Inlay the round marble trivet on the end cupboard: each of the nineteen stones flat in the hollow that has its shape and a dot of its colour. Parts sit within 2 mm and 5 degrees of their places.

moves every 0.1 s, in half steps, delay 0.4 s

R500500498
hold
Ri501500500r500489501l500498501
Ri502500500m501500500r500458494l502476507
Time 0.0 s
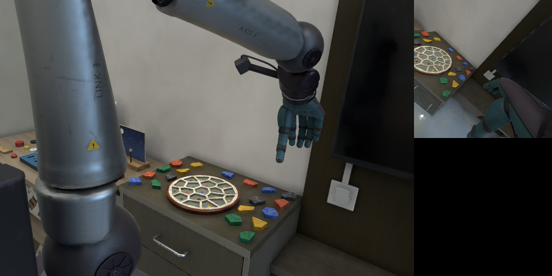C519 R548553403500600500548500588096t515488623i521606624m504606625r487607622l472604602e469476328

Rm502500500r502437467l506446496
Rm502500500r503451448l507440468
Ri501500500r502479458l505463455
Rl501490466
hold
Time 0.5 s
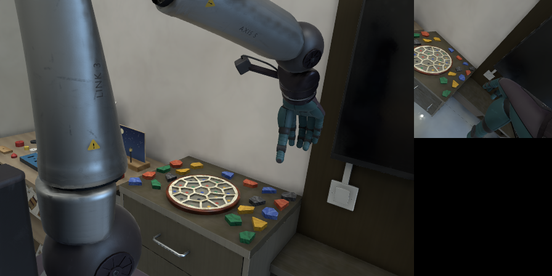C519 R548553403500600500548500588096t515488623i523605624m505606625r487575619l473588608e470476328

Rr500500498l500502495
Rr500500498l500501497 B502503500
Rr500500498l501500498 B507509500
Rr500500498 B514518500
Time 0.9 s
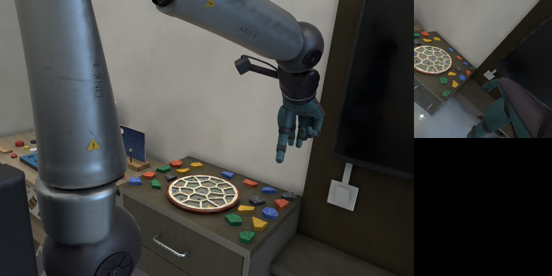C519 R548553403500600500548500588096t515488623i524605624m506606625r490539571l478538564e470476328

B522528500
B528537500
Rr500501499 B533543501
B537548501
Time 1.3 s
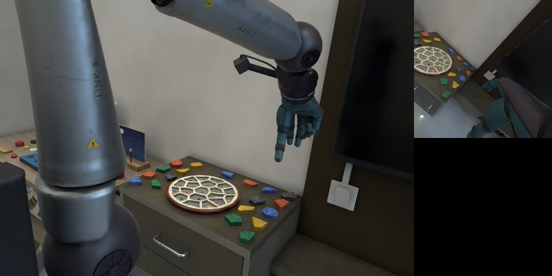C519 R548553405500600500548500588096t515488623i524605624m506606625r490539568l479539560e469476330

B540552501
B541554500
B541554500
B540552500
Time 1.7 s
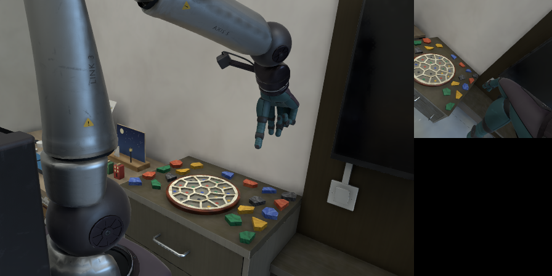C519 R539553424500600500548500588096t515488623i524605624m506606625r490540567l479539560e462476346

B538549501
B534544501
R501498496 B528537501
B522529500
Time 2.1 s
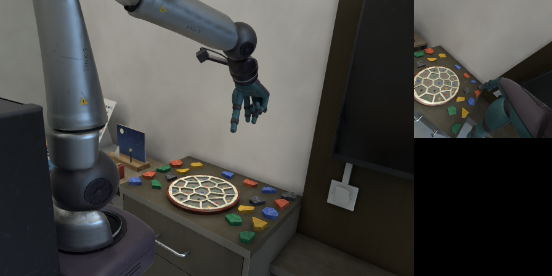C519 R528553451500600500548500588096t515488623i524605624m506606625r490540567l479539560e450476372

B516520500
B509511500
hold
hold
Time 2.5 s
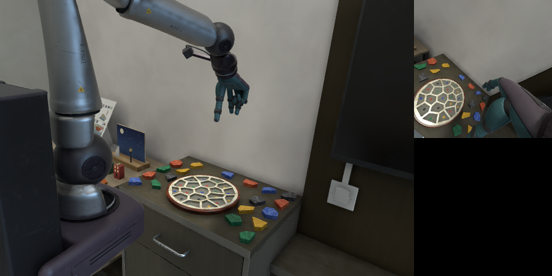C519 R518553472500600500548500588096t515488623i524605624m506606625r490540567l479539560e441476394

hold
hold
hold
hold
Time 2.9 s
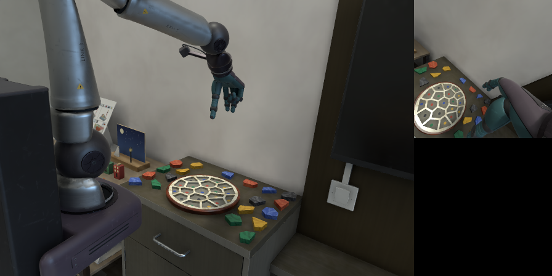C519 R516553476500600500548500588096t515488623i524605624m506606625r490540567l479539560e438476400

hold
hold
R500504498
R500516498e500516500
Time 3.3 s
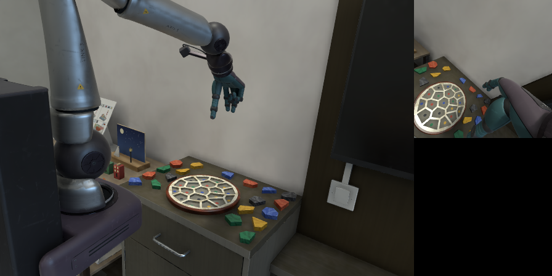C519 R516553476500600500548500588096t515488623i524605624m506606625r490540567l479539560e438476400

R500530498e500530500
R500544498e500546500
R500554498e500552500
R500564498e502556502
R498566500e502556502
R498560500e500556500
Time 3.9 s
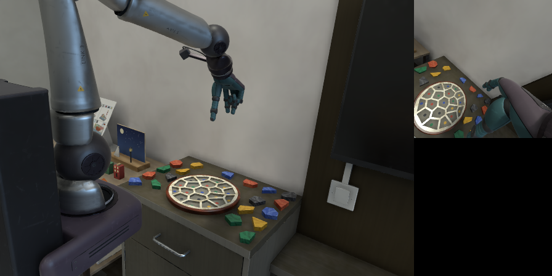C519 R516556476500600500548500588096t515488623i524605624m506606625r490540567l479539560e438478400

R500558498e500556500
R500554498e500556500
R500554498e500556500
R500554498e500556500
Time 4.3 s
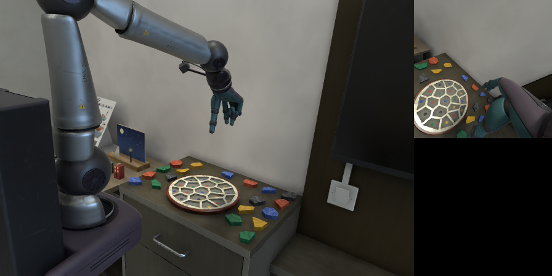C519 R516565476500600500548500588096t515488623i524605624m506606625r490540567l479539560e438487401

R500556498e500556500
R500554498e500556500
R500554498e500556500
R500552498e500556500
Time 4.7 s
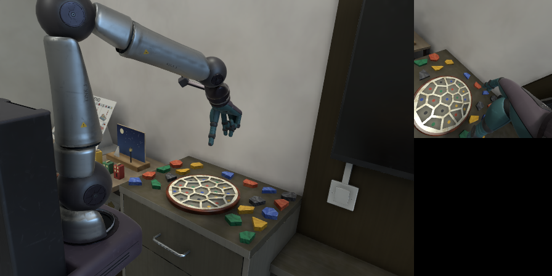C519 R516575476500600500548500588096t515488623i524605624m506606625r490540567l479539560e438496401

R500554498e500556500
R500556498e500556500
R500556498e500556500
R500554498e500556500
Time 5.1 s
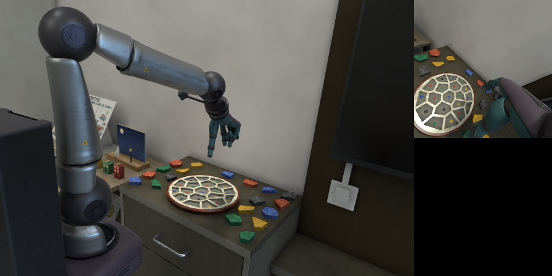C519 R516584476500600500548500588096t515488623i524605624m506606625r490540567l479539560e438505401

R500554498e500556500
R500550498e498556498
R498540498e497556495
R498528500e496540497
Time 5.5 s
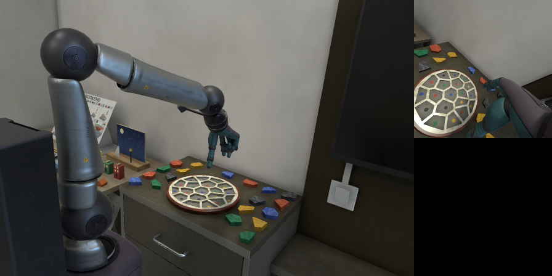C519 R516593476500600500548500588096t515488623i524605624m506606625r490540567l479539560e438514401

R498514500e498522498
hold
hold
hold
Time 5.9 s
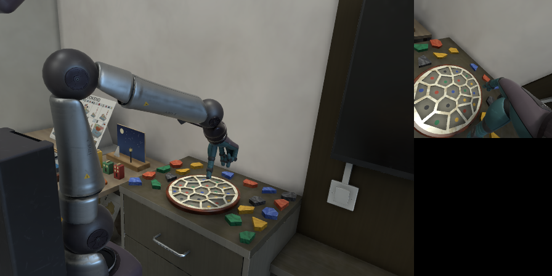C519 R517601476500600500548500588096t515488623i524605624m506606625r490540567l479539560e438523401

hold
R500500498
Rt500502501i500497501m500498500
R514500514t500512501i500485501m500488500
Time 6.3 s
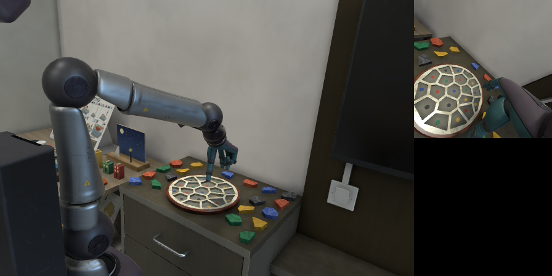C519 R516603476500600500548500588096t515488623i524605624m506606625r490540567l479539560e438526400

R530500539t500511501m500488500
R553500572t500513501i500489500m500488500
R573500599t500512500i500490500m500488500
R588500618t500512500i500489500m500488500
R594500629t500511500i500490500m500488500
R598500632t500509500i500496500m500495500
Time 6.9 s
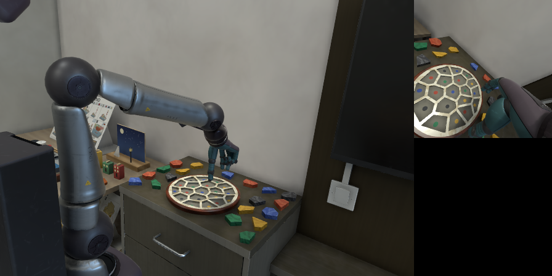C519 R518603478500600500548500588082t515498624i524592626m506596625r490540567l479539560e440526402

R598500632t500503500i500496500m500495500
R573502597t500502500m500496500
R539504549m500498500r500500499
R489506480t500509499i500494499m500496499r500500498l500501498
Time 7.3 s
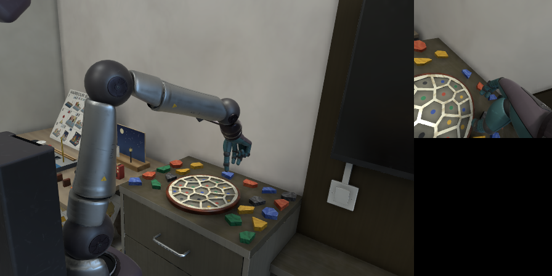C519 R531603495499600499548501588054t515512625i524580626m506582625r490540567l479539560e454528417

R446508422t500501500i500499500m500499500r500500499l500501500
R418512385t499500500i500501500
R406514369t500497500r500500501l500500501
R408516371t500499500
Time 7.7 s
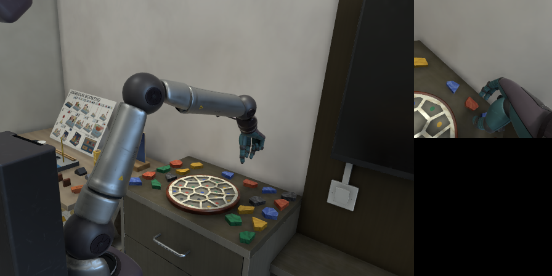C519 R544603513499600499548501588045t515516625i524576626m506576625r490540567l479539560e467535431

R416516383
R429514403
R444512422
R462508447
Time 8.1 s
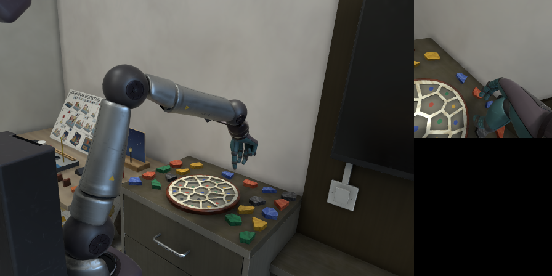C519 R534605498500600500548500588042t515518624i524575625m506575625r490540566l479540560e457529419

hold
hold
hold
hold
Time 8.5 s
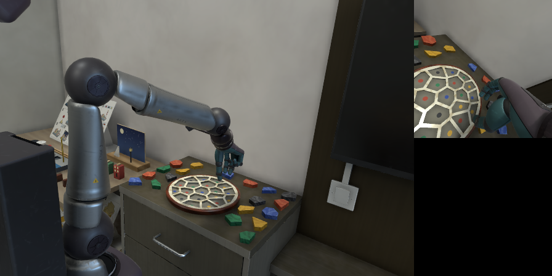C519 R521607481500600500548499588043t515518624i524575625m506575625r490540566l479539560e444526406

hold
hold
R500498498
hold
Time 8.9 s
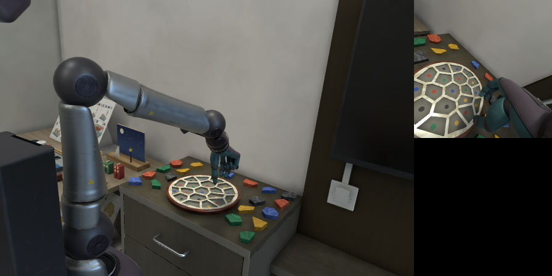C519 R519608478500600500548500588043t515518624i524575625m506575625r490540566l479539560e441526404

R501498496
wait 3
R500484500m500501500
R507470507
R529470535
R554482568500496500500
R580494594500494500500
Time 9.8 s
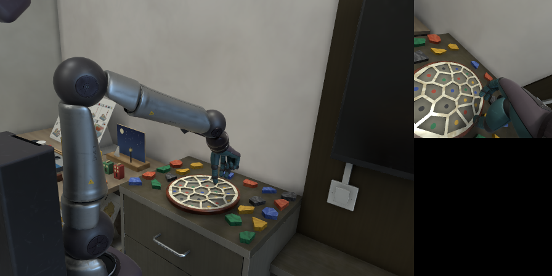C519 R519608478500600500548500588043t515518624i524575625m506575625r490540566l479539560e441526404

R598500609500490500500
R607500611500486500500
R614500606502480500500
R623500593502472498500
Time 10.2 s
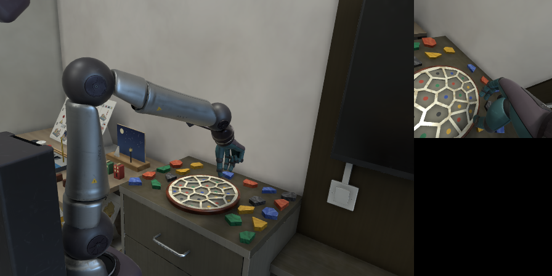C519 R524604484500600500547500588043t515518624i524575625m506576625r490540566l479539560e444526407

R624502571502462498500
R599510512502454498500
R561522449502448500500
R515536397502456500500
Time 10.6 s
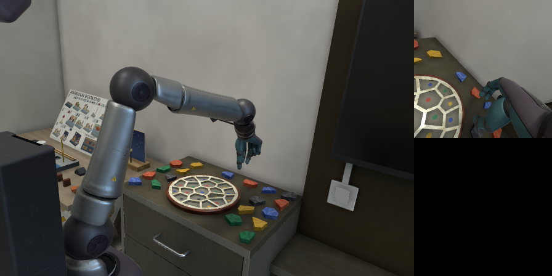C519 R541604502499600499539501592043t515518624i524575625m506576625r490540566l479539560e462531423

R478546377502464500500
R452554375502476500500
R441558379500484500500
R439558391500490500500
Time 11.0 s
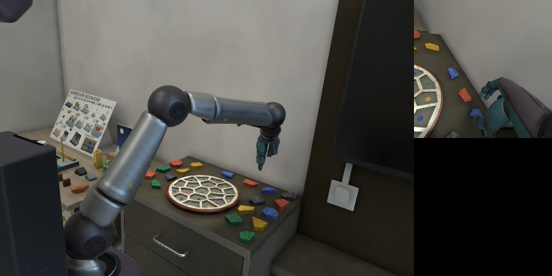C519 R557606504500600499515501599043t515518624i524575625m506576625r490540566l479539560e481541430

R443554405500494500500
R451546427
R464536449500498500500
R479524470
